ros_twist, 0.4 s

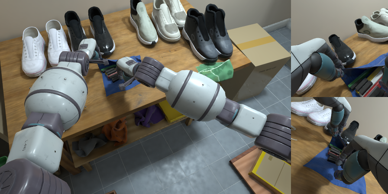R 853 55 800, 20 8 -98, 98 3 20, 14, tips 21 40 153, 30 75 154, 6 75 154. L 991 126 836, 28 -24 -93, -91 24 -33, 0, tips 22 -52 154, 30 -67 156, 6 -60 154. Base. Camera 310 220 1495, 50 -25 -83, -43 -90 1

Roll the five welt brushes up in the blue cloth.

right_twist: {linear: {x: -0.004, y: 0.028, z: -0.012}, angular: {x: -0.01, y: 0.03, z: -0.08}}
right_gripper: {position: 0.014}
right_thumb: {thumb_x: 0.000, thumb_y: 0.000, thumb_z: 0.000}
right_index: {index_x: 0.000, index_y: 0.000, index_z: 0.000}
right_middle: {middle_x: 0.000, middle_y: 0.000, middle_z: 0.000}
left_twist: {linear: {x: 0.014, y: 0.000, z: -0.002}, angular: {x: 0.01, y: 0.06, z: -0.03}}
left_gripper: {position: 0.000}
left_thumb: {thumb_x: 0.000, thumb_y: 0.000, thumb_z: 0.000}
left_index: {index_x: 0.000, index_y: 0.000, index_z: 0.000}
left_middle: {middle_x: 0.000, middle_y: 0.000, middle_z: 0.000}
cmd_vel: {linear: {x: 0.000, y: 0.000}, angular: {z: 0.000}}
